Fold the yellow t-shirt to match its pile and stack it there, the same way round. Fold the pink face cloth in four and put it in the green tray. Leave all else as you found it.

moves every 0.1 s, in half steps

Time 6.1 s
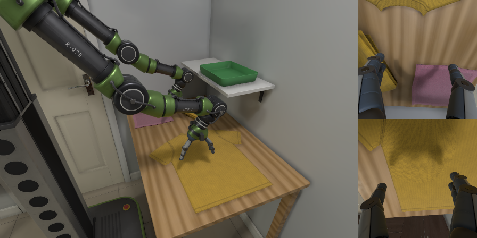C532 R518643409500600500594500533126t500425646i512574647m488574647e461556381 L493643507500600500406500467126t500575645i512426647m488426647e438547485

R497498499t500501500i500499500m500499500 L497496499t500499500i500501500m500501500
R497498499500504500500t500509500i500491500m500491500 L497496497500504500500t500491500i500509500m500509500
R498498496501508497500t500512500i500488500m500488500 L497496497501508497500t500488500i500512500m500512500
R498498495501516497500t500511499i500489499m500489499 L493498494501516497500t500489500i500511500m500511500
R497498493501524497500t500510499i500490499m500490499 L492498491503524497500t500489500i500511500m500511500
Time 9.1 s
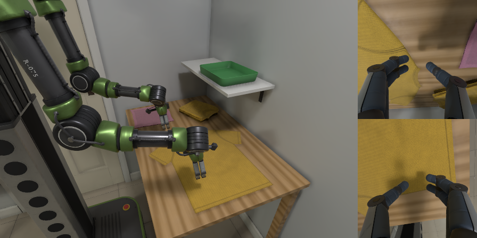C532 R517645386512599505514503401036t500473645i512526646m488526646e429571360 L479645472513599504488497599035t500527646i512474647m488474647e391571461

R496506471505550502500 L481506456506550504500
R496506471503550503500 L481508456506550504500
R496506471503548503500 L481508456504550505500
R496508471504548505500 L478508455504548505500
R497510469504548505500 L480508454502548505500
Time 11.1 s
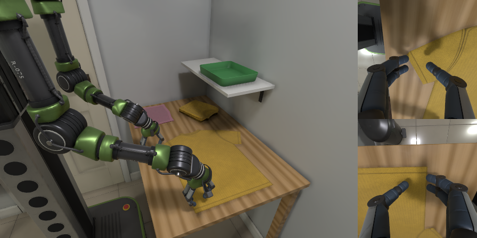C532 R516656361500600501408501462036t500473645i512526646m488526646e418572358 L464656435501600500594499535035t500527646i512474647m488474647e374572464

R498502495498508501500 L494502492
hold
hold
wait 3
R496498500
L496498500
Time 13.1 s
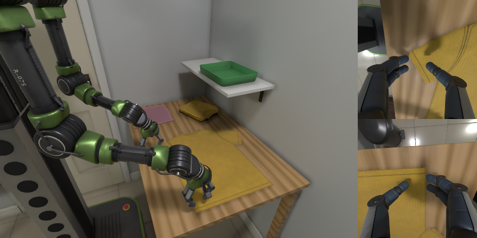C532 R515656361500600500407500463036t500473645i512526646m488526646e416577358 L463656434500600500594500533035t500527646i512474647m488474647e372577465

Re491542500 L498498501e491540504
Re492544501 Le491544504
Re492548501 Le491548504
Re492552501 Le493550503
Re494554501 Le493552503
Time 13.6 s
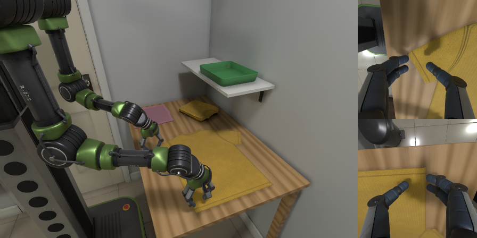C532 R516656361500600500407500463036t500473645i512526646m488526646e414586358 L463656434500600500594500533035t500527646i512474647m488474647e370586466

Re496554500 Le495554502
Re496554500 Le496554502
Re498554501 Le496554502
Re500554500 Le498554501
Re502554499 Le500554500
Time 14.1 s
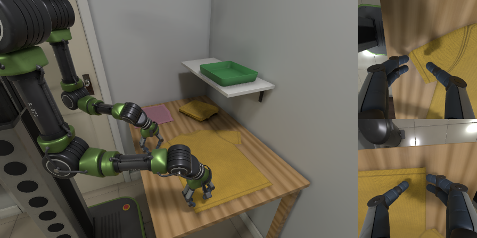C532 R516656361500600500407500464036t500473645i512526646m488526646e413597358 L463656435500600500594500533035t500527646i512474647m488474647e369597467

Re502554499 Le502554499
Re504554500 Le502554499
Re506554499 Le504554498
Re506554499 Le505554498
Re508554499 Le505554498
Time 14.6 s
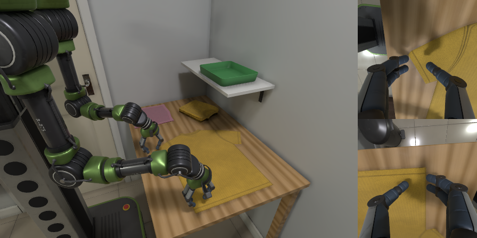C532 R516656361500600500407500463036t500473645i512526646m488526646e413608358 L463656435500600500594500533035t500527646i512474647m488474647e369608467

Re509554500 Le507554497
Re511554500 Le509554496
Re511548500 Le509550496
Re511540500 L498500501e507542497
R498500501e509530500 Le507532497
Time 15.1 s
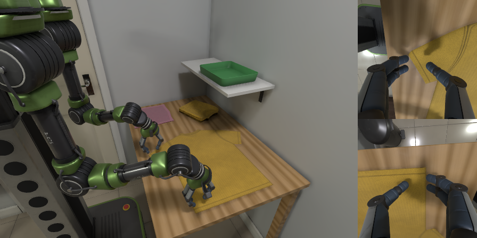C532 R516656361500600500407500463036t500473645i512526646m488526646e415619358 L463656435500600500594500533035t500527646i512474647m488474647e371618466

Re506524499 L498502501e505524498
Le504518498
hold
hold
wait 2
R498502501 L500502500
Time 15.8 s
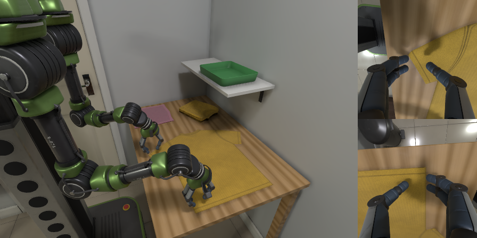C532 R516656361500600500407500463036t500473645i512526646m488526646e416622358 L463656435500600500594500533035t500527646i512474647m488474647e372622465

R500506500500502500500 L500506500
R500510500 L501510502
R500514500 L501514502
R500518500 L503518503
R499522503500502500500 L503522503
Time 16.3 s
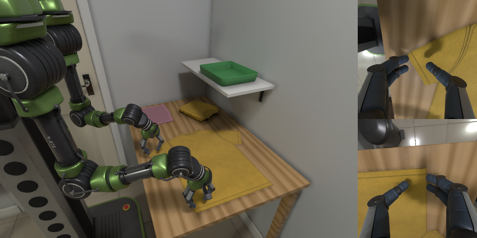C532 R516658361500600500407500464036t500473645i512526646m488526646e415622358 L464658435500600500594500533035t500527646i512474647m488474647e372622465

R501524502 L504524505
R501524502 L504524505500502500500
R501522502 L503522503
R501518502 L503518503
R499514503500502500500 L503516501
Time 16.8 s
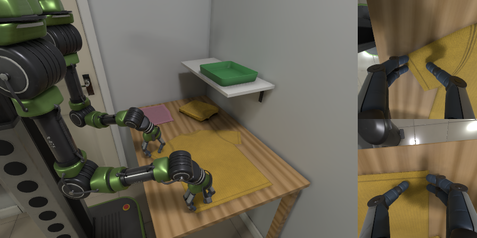C532 R516663361500600500406500465036t500473645i512526646m488526646e415622358 L465663435500600500595500532035t500527646i512474647m488474647e371622465

R498510501 L501510502
L500506500
Lt500501500
hold
hold
R500504500t500504500i500495500m500495500 L501504502500500500500t500495500i500505500m500505500
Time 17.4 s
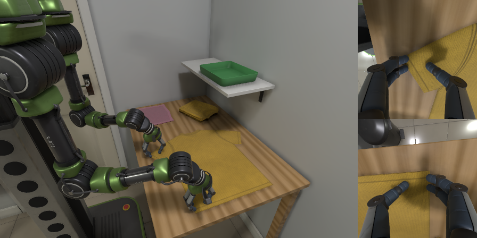C532 R517664361500600500406500466035t500473645i512526646m488526646e415622358 L466664436500600500595500533035t500526645i512474647m488474647e371622465

R503506501 L503506503
R503506503t500504500 L503506503i500505500m500505500
R503506503t500504500i500495500m500495500 L503506503t500495500i500505500m500505500
R503506503t500504500m500495500 L503506503i500505500m500505500
R503506503t500504500i500496500 L503506503t500496500i500505500m500505500
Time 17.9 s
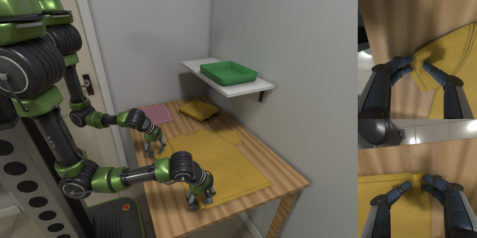C532 R518664362500600500406500466022t500479645i512519646m488518646e416622358 L467664436501600500595499532020t500519645i512482646m488482646e372622465

R503506503t500504500i500496500m500496500 L503506503t500496500i500505500m500505500
R503506503i500496500m500496500 L503506503t500496500i500505500m500505500
R503506503t500503500i500496500m500496500 L503506503t500496500i500505500m500505500
R503506503t500503500i500496500m500496500 L503506503t500496500i500504500m500505500
R503504503t500503501i500496500m500496500 L503504501i500504500m500505500
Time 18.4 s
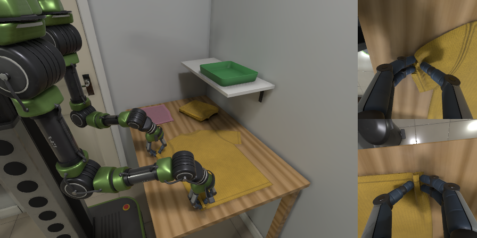C532 R519664362500600500406500466012t500484644i512513646m488513646e417622358 L468664437501600500595499533008t500514645i512489646m488489646e373622465

R503504503i500496500m500496500 L503504501t500497500i500504500m500505500
R503504503t500503501i500496501m500496501 L503504503t500497501i500504500m500505500
R503506501t500503500i500496500m500496500 L503504503t500497501i500504500m500505500
R501506502t500504501i500495500m500495500 Lt500497501i500504500m500505500
Ri500495500m500494500 Lt500496500i500505500m500505500
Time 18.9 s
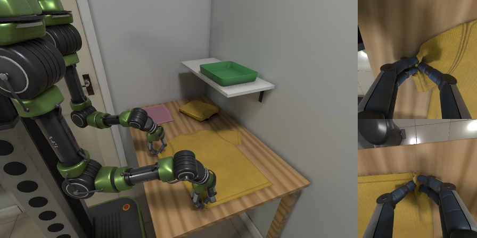C532 R520664363500600500406500466003t500489646i512508647m488509647e418622358 L469664437501600500595499533000t500510645i512494647m488495647e374622464

Rt500499500i500495500 L498506501t500495500i500505500m500506500
Ri500494500m500493499 Lt500500499i500505500
Ri500493499m500498499 Lt500492496i500507497m500508496
Rt500508497i500494497m500493497 Lt500476487i500519490m500520489
Rt500523489i500484491m500482491 Lt500464476i500528482m500529481
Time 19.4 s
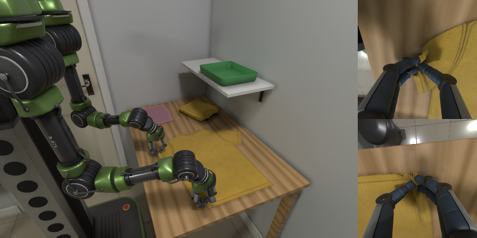C532 R520664363500600500406500466000t500489645i512504647m488505646e418622358 L469664437501600500595499532000t500509645i512497647m488497647e374622464

R500506500t500534478i500475483m500472483 Lt500462472i500530480m500532479
Rt500535475i500471481m500471481
Lm500531479
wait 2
R498500501m500473482 L496498502
R498498501501500502500 L496488502
R500492500500500504500 L499476503499500503500
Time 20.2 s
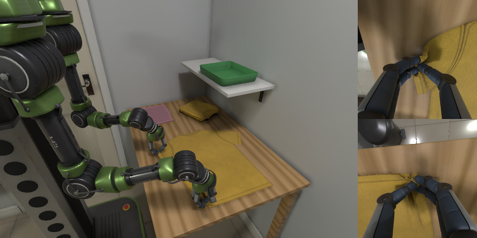C532 R520664363500600500406500466000t500492643i512503645m488503645e419622358 L469664437500600500595500532000t500508645i512497646m488498647e374622464

R500488500498500505500 L503462501499500503500
R503482501499500507500 L510450502499500503500
R503480503497500508500 L513442505500500504500
R506476504497500508500 L521438508
R508476503497500508500 L528438509498500505500
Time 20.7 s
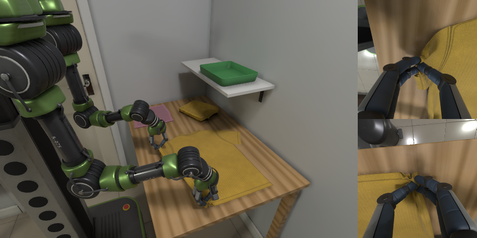C532 R521661363495600498406495466000t500492643i512503645m488503645e423622358 L472654438498600499595502532000t500508645i512497646m488498647e379622462

R511478504497500508500 L534442513
R512480503498500510500 L541444515498500505500
R513480505496500511500 L547448517
R513482505496500511500 L552452519500500504500
R516482506497500508500 L555456520500500504500
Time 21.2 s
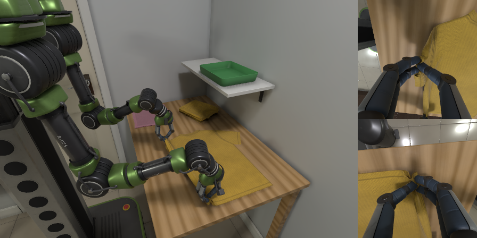C532 R524657364488599496407488466000t500492643i512503645m488503645e430621359 L480643441495600498594506532000t500508645i512497646m488498647e391621459

R518484507497500508500 L558460523500500504500
R518486507497500508500 L562468523497500503500
R518488507497500508500 L564472522497500503500
R517490508497500508500 L560480522
R516494506499500507500 L552486519499500503500
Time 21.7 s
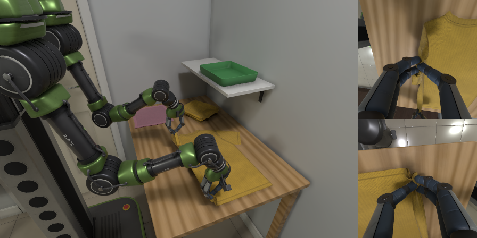C532 R528655365482598494408481466000t500492643i512503645m488503645e438619359 L493636445491600497594509532000t500508645i512497646m488498647e406617457

R511496506498500505500 L540492515
R508496503 L529494511
R503496503499500503500 L516496506
hold
L501498502
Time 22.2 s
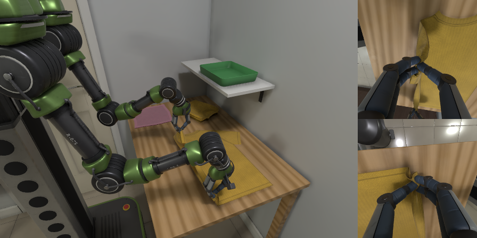C532 R530654366479598493408478467000t500492643i512503645m488503645e441618360 L500636447490599497594510532000t500508645i512497646m488498647e411615457

hold
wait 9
R501498502 L503498503
R503498503498500501500 L513498505499500503500
R506498504499500503500 L525500511
R509498505498500505500 L534502513
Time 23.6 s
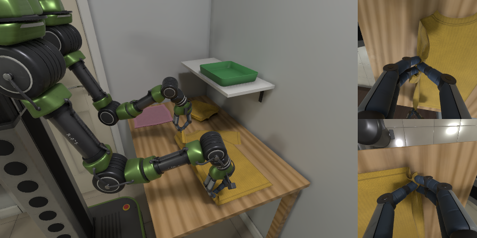C532 R530654366479597493408477467000t500492643i512503645m488503645e442618360 L502635448490599496594511532000t500508645i512497646m488498647e413615457

R513500505498500505500 L545504518499500503500
R516500506497500508500 L552508519499500503500
R516502506497500508500 L557514521499500503500
R516504506497500508500 L557518521499500503500
R514506507497500508500 L555522520499500503500
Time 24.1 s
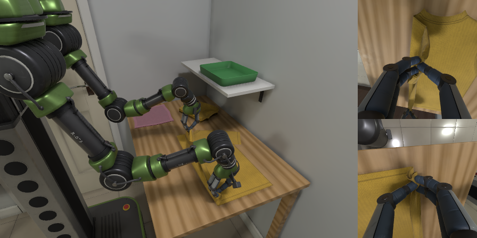C532 R533655367473596491410472467000t500492643i512503645m488503645e448615361 L512638452487599496594514532000t500508645i512497646m488498647e422610457

R516506506 L553526521499500503500
R514508507497500508500 L550532520499500503500
R513510505497500508500 L545536518499500503500
R511512506497500508500 L541540515499500503500
R511514504497500508500 L537544514499500503500
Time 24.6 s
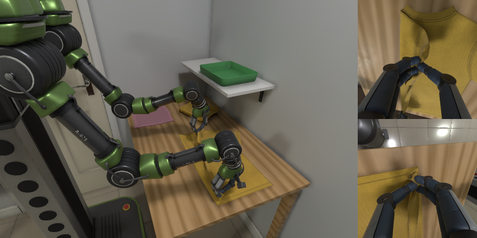C532 R537657368468594489412466468000t500492643i512503645m488503645e454613362 L523645455484599495593517532000t500508645i512497646m488498647e431605459

R509514505499500507500 L532546512499500503500
R506514504499500507500 L527548512
R506512504498500505500 L521546508498500501500
R503512503498500505500 L516540506498500501500
R501510502497500503500 L509532505
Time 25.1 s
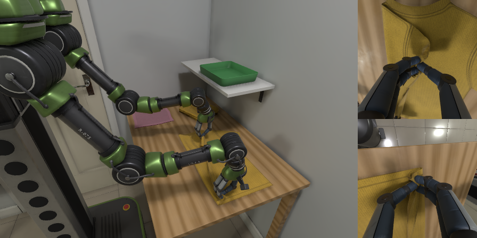C532 R538660369463592488413461468000t500492643i512503645m488503645e458611362 L529654457482598494593519532000t500508645i512497646m488498647e436602460

R501506502497500503500 L503524503
L501514502500500500500
R498500501
hold
hold
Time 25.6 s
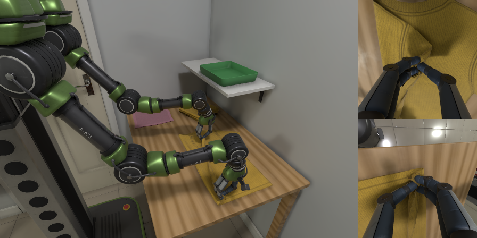C532 R539661369462592487414460469000t500492643i512503645m488503645e459610363 L530658458482598494593519532000t500508645i512497646m488498647e437601460

hold
L499500503
R498500501502500499500 L502504504
R498500501501500497500 L504508505
R498502501 L506512504501500497500
R498502501501500497500 L506514504
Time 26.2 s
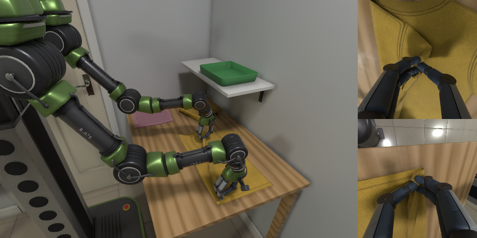C532 R539662369463592487414461468000t500492643i512503645m488503645e458611363 L531659458482598494593519532000t500508645i512497646m488498647e438600460

R498502501501500497500 L506516504501500497500
R498500501501500497500 L506512504
R498500501501500497500 L504510505501500497500
hold
L501502502
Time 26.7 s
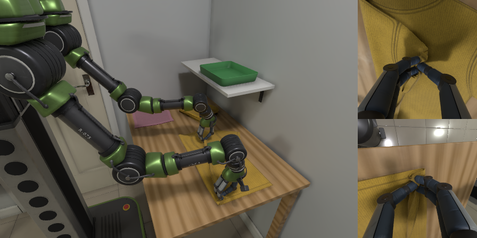C532 R539662369464593488413462468000t500492643i512503645m488503645e457611362 L532662459484598495593517532000t500508645i512497646m488498647e438599460

hold
hold
hold
R498498501500500496500t500532477i500473483m500474483 L498498501499500498500t500464473
R501498502501500493500t500523486i500484490m500484490 L501498502t500474483i500518488m500519487
R503498503502500490500t500501497i500505498m500505498 L503498503500500496500t500498496i500496497m500496497
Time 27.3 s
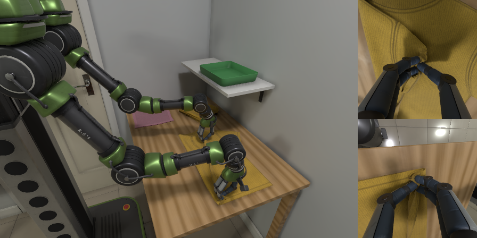C532 R539662369466593489412464468000t500492643i512503645m488503645e457612362 L533662459484599495593517532000t500508644i512496646m488497646e438600460

R503498503502500490500t500484502i500520501m500520501 L503498503502500495500t500516501i500480500m500479500
R503496503504500489500t500480503i500522502m500523502 L503498503502500495500t500520502i500478501m500477501
R503496503504500489500t500481503i500519501m500520502 L503498503502500495500t500519503i500481502m500479501
R503496503504500489500t500492501i500508501m500508501 L503496503502500495500t500508501i500492501m500491501
R503496503502500490500t500498500i500502500 L503496503502500495500t500502500i500498500m500498500
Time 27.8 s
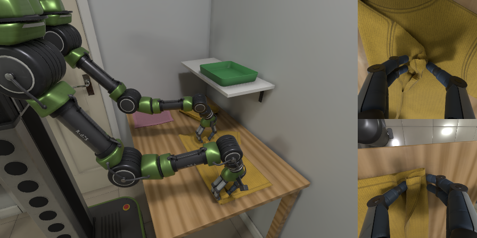C532 R541662370473596491410472467036t500473645i512526647m488526647e454613362 L534662459488599496594513532036t500527646i512474647m488474647e438600460

R503498503502500490500m500499500 L503498503502500495500m500501500
R503496503502500490500t500500501i500499500 L503498503502500495500t500499500
R503496503504500489500t500501500m500499500 L503498503501500493500
R503496503504500489500t500501500 L503496503
R503496503504500489500 L503496503502500495500
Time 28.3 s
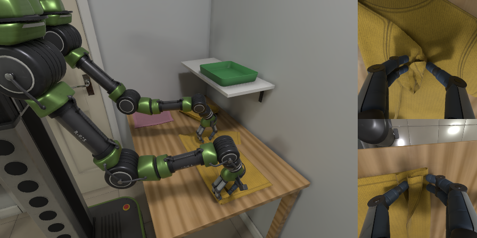C532 R542662370480598493408479466034t500474645i512525647m488525647e451614361 L535662460492600497594509532035t500526646i512475647m488474647e437601460

R502498504502500490500 L503496503500500496500
R501498502
hold
hold
hold
R501498502501500497500 L503498503501500497500
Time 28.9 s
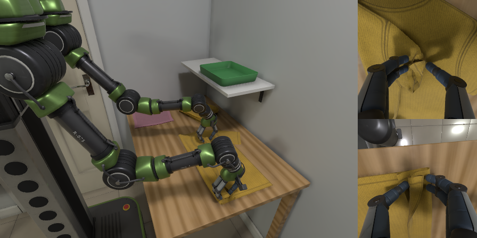C532 R542662370483598494408482466034t500474645i512525647m488525647e450615361 L536661460493600497594507532034t500526646i512475647m488474647e436601460

R506498504 L508498503
R513498505502500495500 L513498505502500495500
R519498509503500492500 L518498507503500492500
R524498509504500489500 L521498508503500492500
R524498509504498489500 L523496507503500492500
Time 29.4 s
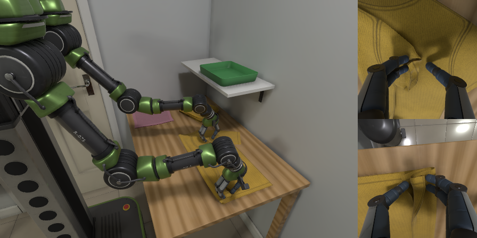C532 R546662372488599496407487466034t500474645i512525647m488525647e450614361 L540661461497600499595503532034t500526646i512475647m488474647e438600460

R524498509502498490500 L523498507503500492500
R524498509502498490500 L523498507503500492500
R524498509502500490500 L526498508502500490500
R524498509504500489500 L526496508502500490500
R524498509504500489500 L523498507502500490500
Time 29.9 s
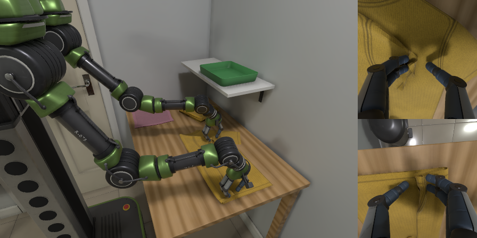C532 R552662373494600498407494465034t500474645i512525647m488525647e452614361 L546661462503600501595497532035t500526646i512474647m488474647e440598460

R524498509504500489500 L523498507503500492500
R524498509502500490500 L523496507503500492500
R524498509502500490500 L526496508503500492500
R525498511502498490500 L523496507503500492500
R522498510502498490500 L523498507502500490500
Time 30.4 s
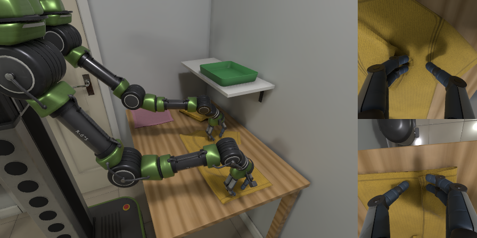C532 R557662375501600500407501464034t500474645i512525647m488525647e454613362 L551661464508600503594491532035t500526646i512474647m488474647e443595460

R519498509503498492500 L518498507
R514498507504500494500 L515498504
L506498504501500497500
R503498501501500497500
hold
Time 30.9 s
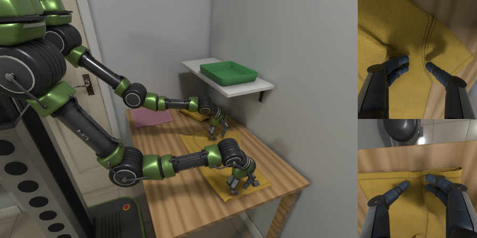C532 R560662376504600502407505464034t500474645i512525647m488525647e455612362 L554661465511599504594488532034t500526646i512474647m488475647e445593460

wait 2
L498498501
hold
R496500502t500505500i500495500m500495500
R496502500
R494502501t500505500i500495500m500495500
R493502499t500505500i500495500m500495500
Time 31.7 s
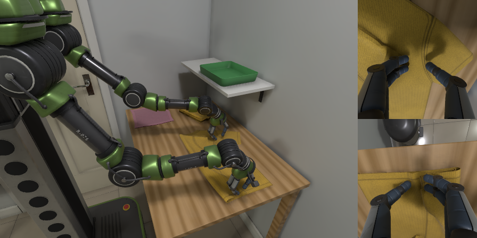C532 R560662376505600502407505464024t500479645i512520647m488521647e454613362 L554661465511599504594488532034t500526646i512474647m488475647e445593460

R491500500t500505500i500495500m500495500
Rt500505500i500495500m500495500
R491498500t500505500i500495500m500495500
R493498499t500505500i500495500m500495500
R493498499t500505500i500495500m500495500
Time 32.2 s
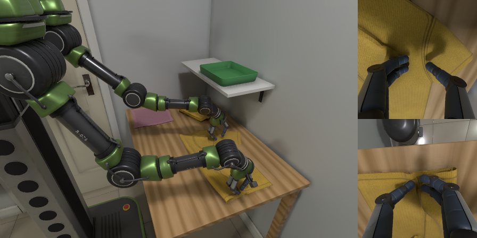C532 R558663376505600502407505464009t500487645i512513647m488514647e453613362 L554661465511599504594488532034t500526646i512474647m488475647e445593460

R493498499t500505500i500495500m500495500
R493498499t500505500i500495500m500494500
R493498499t500505500i500495500m500494500
R493498499t500505500i500494500m500494500
R493498499t500505500i500494500m500494500
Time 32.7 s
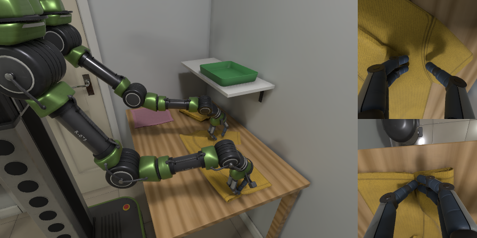C532 R557662375505600502407505464000t500493646i512507647m488507647e452614361 L554661465511599504594488532034t500526646i512474647m488475647e445593460

R493498499t500506499i500494499m500493499
R494498501t500508496i500493497m500493497
Rt500523486i500481490m500481490
Rt500534475i500472483m500471482
Rt500535472i500470480m500470480
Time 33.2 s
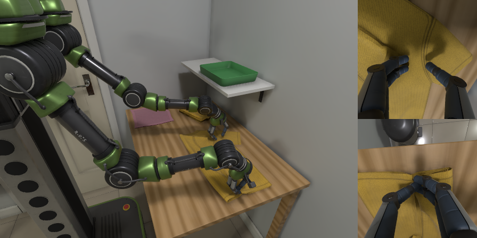C532 R557662375505600502407505464000t500500643i512501645m488500646e451614361 L554661465511599504594488532034t500526646i512474647m488475647e445593460

Rt500532474i500472481
Rt500531475
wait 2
R496494500
R493490499
R490484498
R488480497
